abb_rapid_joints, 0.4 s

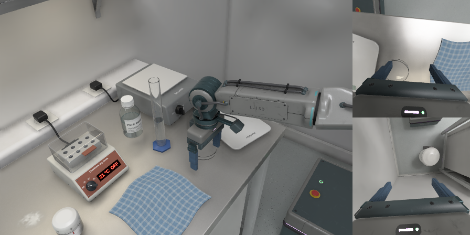R joints 48 0 68 0 -116 0, 725 -239 284, 0 0 -100, 0 100 0, 110. L joints 3 44 75 45 -82 -10, 453 605 51, 0 0 -100, 0 100 0, 101. Torso joints 916. Camera 135 1076 649, 52 -58 -63, -77 -63 -5
T_ROB_R: MoveAbsJ [48.0,0.0,67.6,0.0,-115.5,0.0], vmax, fine, tool0;
T_ROB_R: g_MoveTo 110.0;
T_ROB_L: MoveAbsJ [2.6,44.4,75.4,45.0,-82.1,-10.3], vmax, fine, tool0;
T_ROB_L: g_MoveTo 101.0;
Set_torso [915.9];

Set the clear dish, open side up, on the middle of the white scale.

T_ROB_R: MoveAbsJ [48.1,0.1,67.5,0.0,-115.5,0.0], vmax, fine, tool0;
T_ROB_L: MoveAbsJ [4.5,43.1,77.3,43.3,-85.0,-0.9], vmax, fine, tool0;
